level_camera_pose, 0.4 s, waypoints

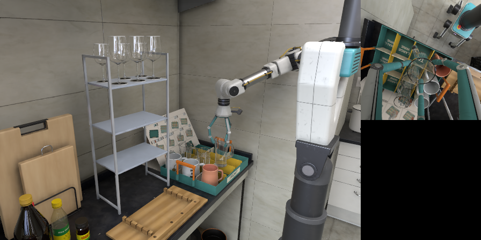R 220 534 1284, 1 100 0, -66 0 -75, 65, tips 0 -37 198, 34 21 199, -34 20 199. Base. Camera 746, 0 31 95, 100 -1 0
R555634571501600500434500425065t500500500i500500500m500500500 B500500500

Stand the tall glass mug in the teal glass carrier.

R555639571501600500434500425050t500529492i462477487m538475486
